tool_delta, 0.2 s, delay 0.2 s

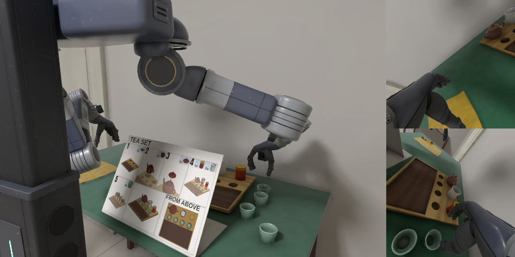R 262 369 910, -2 100 3, -65 -4 76, 57, tips 15 11 124, 24 82 125, 6 83 125, -10 40 66, -21 39 59. L -392 314 1097, 0 100 0, -55 0 -84, 96, tips 15 12 123, 21 -106 124, 4 -106 125, -13 -107 122, -28 -104 102. Base. Camera 470, 0 22 98, 100 0 0

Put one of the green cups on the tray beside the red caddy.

R506476525504501492501t500499500i500500500m500501500r500500500l500499501 L500500500500500500500 B500500500
